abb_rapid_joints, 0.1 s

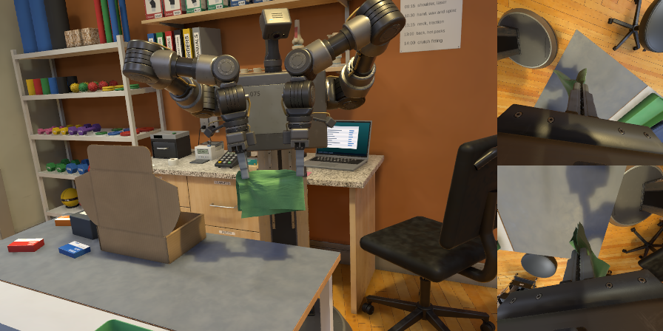R joints 114 17 -101 118 -70 12 104, 455 -76 253, 9 12 -99, -100 2 -9, 4. L joints 125 10 -116 117 -57 17 -75, 454 75 253, 9 -4 -100, 100 -1 9, 3. Torso joints 744. Base. Camera 1538 67 546, -96 -12 -24, -10 99 -7
T_ROB_R: MoveAbsJ [114.3,17.2,-101.1,118.2,-69.8,12.3,103.7], vmax, fine, tool0;
T_ROB_R: g_MoveTo 3.6;
T_ROB_L: MoveAbsJ [125.2,10.3,-116.1,117.4,-56.7,16.9,-75.1], vmax, fine, tool0;
T_ROB_L: g_MoveTo 2.6;
Set_torso [743.7];
Set_base [0.0,0.0,0.0];

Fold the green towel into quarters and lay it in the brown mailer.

T_ROB_R: MoveAbsJ [114.4,17.2,-101.1,118.2,-69.8,12.3,103.9], vmax, fine, tool0;
T_ROB_R: g_MoveTo 0.0;
T_ROB_L: MoveAbsJ [125.3,10.3,-116.1,117.5,-56.7,16.9,-75.1], vmax, fine, tool0;
T_ROB_L: g_MoveTo 0.0;
Set_base [0.1,0.0,0.0];
